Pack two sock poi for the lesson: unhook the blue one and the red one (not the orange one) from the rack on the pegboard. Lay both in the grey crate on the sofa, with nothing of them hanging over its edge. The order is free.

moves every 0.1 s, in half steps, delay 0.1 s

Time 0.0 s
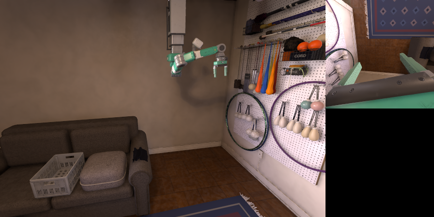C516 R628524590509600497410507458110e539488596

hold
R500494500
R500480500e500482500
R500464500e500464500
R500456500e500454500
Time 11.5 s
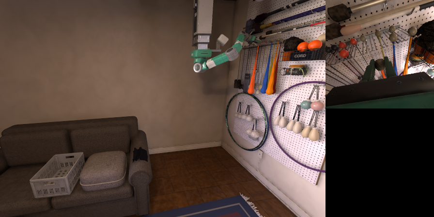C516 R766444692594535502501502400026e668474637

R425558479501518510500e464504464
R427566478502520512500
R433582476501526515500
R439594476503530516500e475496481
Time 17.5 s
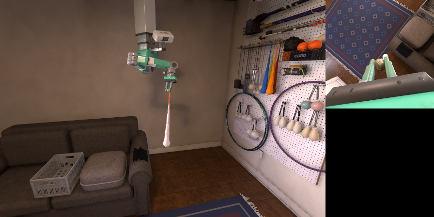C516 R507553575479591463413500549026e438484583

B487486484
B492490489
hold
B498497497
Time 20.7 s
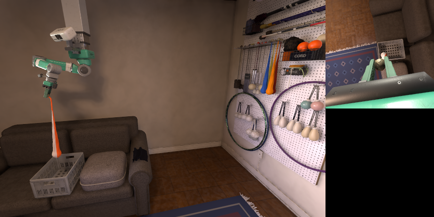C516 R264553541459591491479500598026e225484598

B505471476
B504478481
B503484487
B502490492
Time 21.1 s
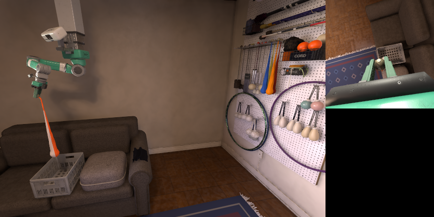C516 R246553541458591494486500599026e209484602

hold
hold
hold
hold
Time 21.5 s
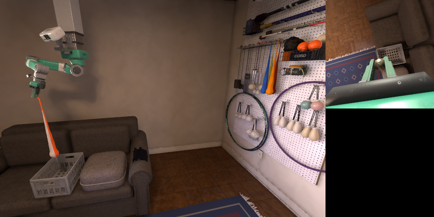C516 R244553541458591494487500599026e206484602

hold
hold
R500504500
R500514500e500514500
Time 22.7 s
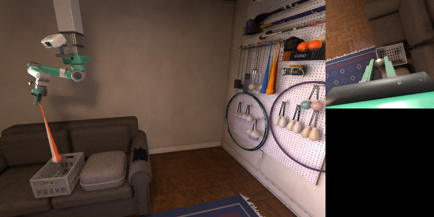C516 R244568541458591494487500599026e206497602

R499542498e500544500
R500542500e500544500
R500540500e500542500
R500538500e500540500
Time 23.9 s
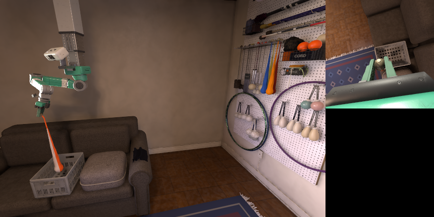C516 R244593541458591494487500599026e206522602

R500510500
hold
hold
hold
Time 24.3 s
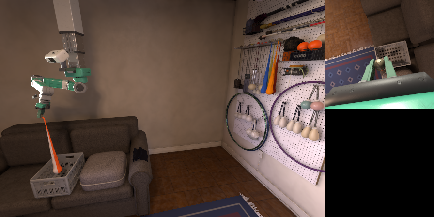C516 R244594541458591494487500599026e206526602

hold
hold
R512506498
R525516494
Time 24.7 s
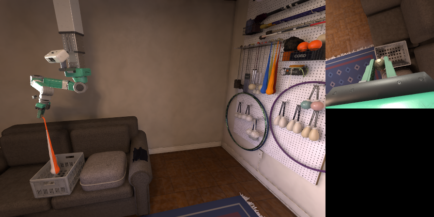C516 R244595541458591494487500599026e206526602

R541534490
R547556488
R542580486499500498500
R531600485e517554456
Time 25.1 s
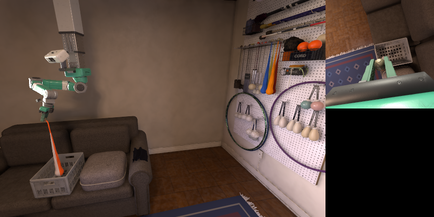C516 R252604539458591495487500599026e209530595

R521610488499500498500
R516612490499500498500
R508610499499500496500
R498606511
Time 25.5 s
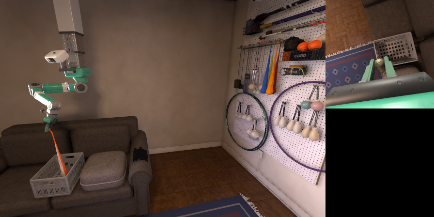C516 R256626536459591495487500599026e212543586

R483596531499500496500e491550518
R471588550501500496500e479536537
R459582565
R454584570501500496500
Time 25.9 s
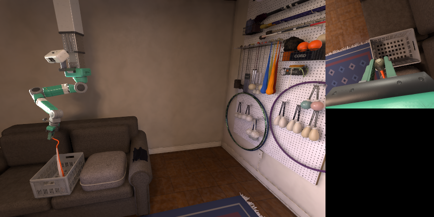C516 R252646544461592495487500599026e211554589

R452582569
R452582569
R450580570499500498500
R449580568501500496500
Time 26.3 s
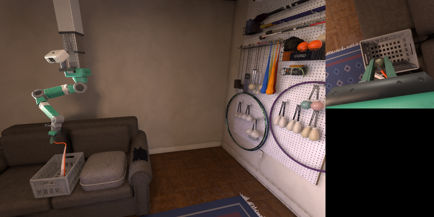C516 R242663558462593495487500599026e205561601

R443578570e482536578
R443578568e486550596
R444578572501500497500e493562616
R443578570501500496500e504568630
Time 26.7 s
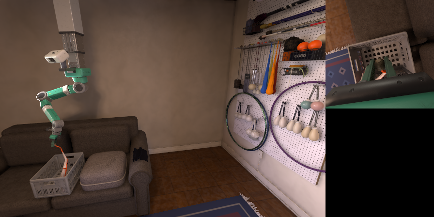C516 R231680572464593496487500599026e202569617

R443576570e516570634
R443576568499500498500e530570631
R448578564499500498500e540564613
R452584558499500496500e545560590
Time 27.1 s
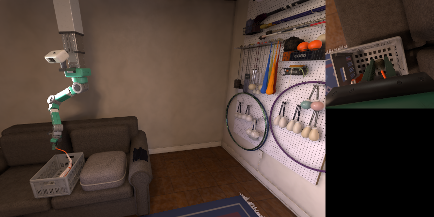C516 R219696586467594496487499599026e205583643

R464594544e550564561
R478600529499500496500e557574538
R496606512501500496500e559578507
R506612500501500496500e568586489
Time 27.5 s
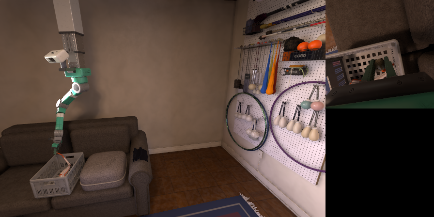C516 R213716595470595496487500599026e215597657

R516610486e567580467
R523606482499500496500e561570450
R520596478e559562444
R517586482e568560452
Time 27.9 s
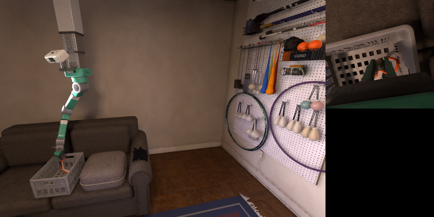C516 R216738593473596496487500599026e228613651

R513574487500500500500e564550453
R508562493
R503544495
R501528497
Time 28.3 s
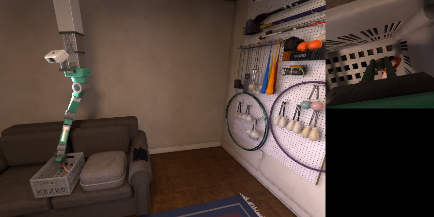C516 R218753591473596496487500599026e241623640

hold
R499504498
hold
hold
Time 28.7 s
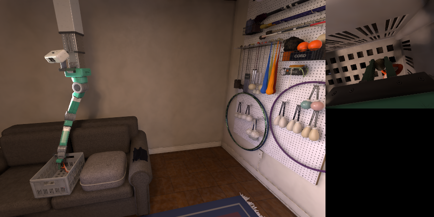C516 R219756590473596496487500599026e243625636

hold
R500500500500500500534
hold
hold
hold
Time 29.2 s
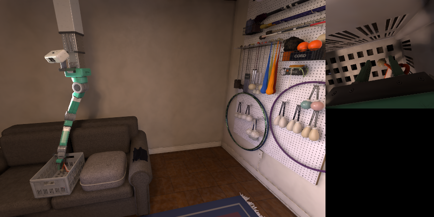C516 R219756590473596496487500599059e243625636

R500494500
R502480499
R501458497
R501430496
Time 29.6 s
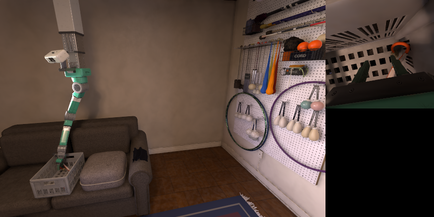C516 R219754590473596496487500599060e242624638

R501408496
R503396497e450454565
R506394494500498500500e455454555
R509394482500494500500e457454540
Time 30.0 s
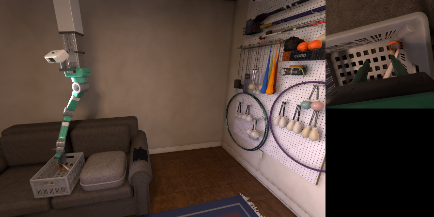C516 R219737589472596496487500599060e232617650

R507396470500486500500e455454524
R507398458498478501500e456456508
R509402451499474503500e456456496
R510402444499472503500e455456486
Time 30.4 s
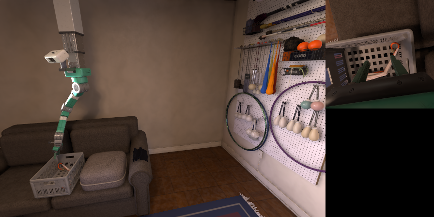C516 R221715584472596493478501598060e224607657

R512402441499470503500e458454481
R512402441499468503500e459452478
R512402441498470501500
R512402441496470501500
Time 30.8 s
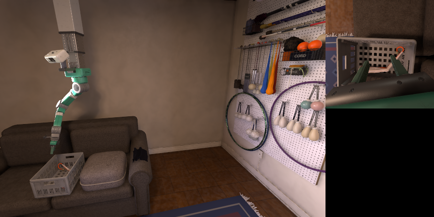C516 R223695573473595486458501591060e215598653

R510402442497470503500
R510402444499468503500e465448465
R512402441499468503500
R512402443499470503500
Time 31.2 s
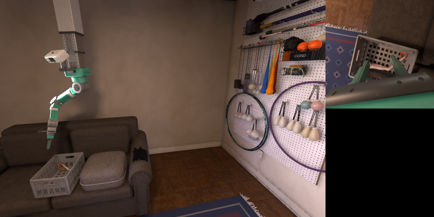C516 R225675562475594479440502580060e207587647

R514402442496470501500
R514402442496470501500
R513402445499470503500
R512402443499470503500e483440462
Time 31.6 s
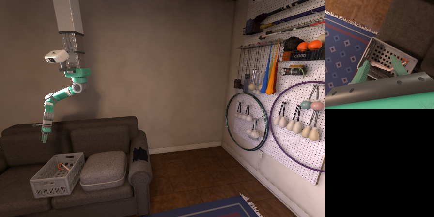C516 R228654550478594472424502565060e201575639

R512402443497470503500
R511404446496470501500
R511404446498470501500
R512408447499472503500
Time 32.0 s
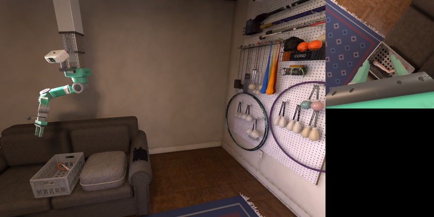C516 R231634539483593467412501548060e198562632

R512418454499476503500
R508440468498482501500
R504462480498488501500
R503486490
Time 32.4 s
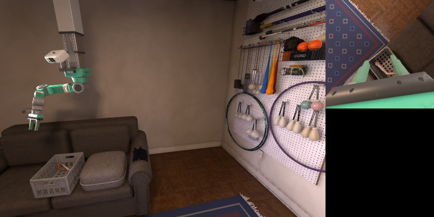C516 R233618530488592464405500532060e197551626

R501496496500498500500
hold
hold
hold
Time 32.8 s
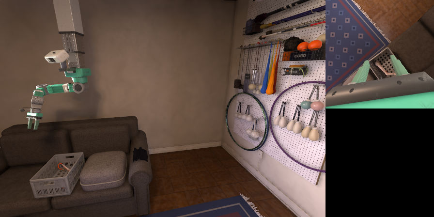C516 R233616528488592463404500529060e198550625

hold
hold
R498502501
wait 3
R500498500
R500490500e499490503
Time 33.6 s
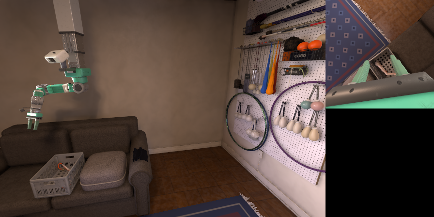C516 R233616528488592463404500529060e197550625

R500476500e501478502
R500464500e501464502
R500454500e501452502
R500444500e501446502
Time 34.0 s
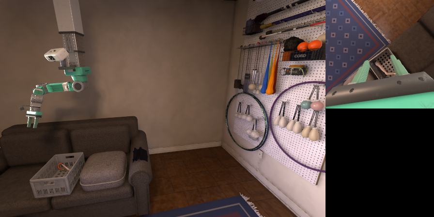C516 R233611529488592463404500529060e197546625

R500438500e499444503
R500444500e501448502
R500450500e500450500
R500452500e500452500
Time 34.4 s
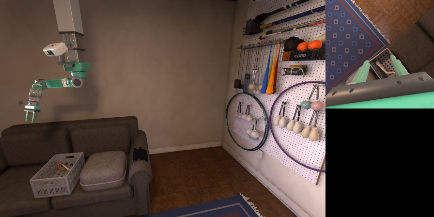C516 R233600529488592463404500529060e197535625

R500454500e500454500
R500454500e500456500
R500458500e500458500
R500462500e500462500
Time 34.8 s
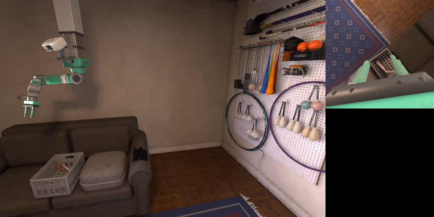C516 R233590529488592463404500529060e197525625

R500466500e500464500
R500466500e500466500
R500468500e500466500
R500474500e500470500
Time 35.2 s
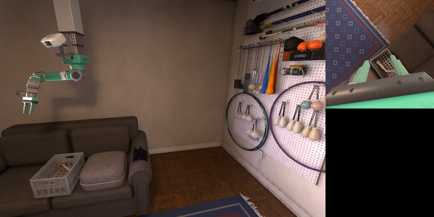C516 R233582529488592463404500529060e197517625

Re500482500
hold
R500500500
hold
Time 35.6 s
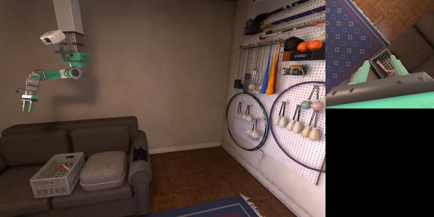C516 R233579529489592463404500529060e197513625

hold
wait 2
B499504504
B497510509
B496518515
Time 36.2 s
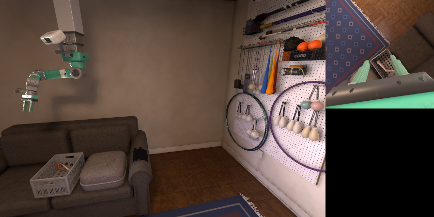C516 R234579528489592463404500528060e198513625

B495524520
B494530525
B494536530
B494542534
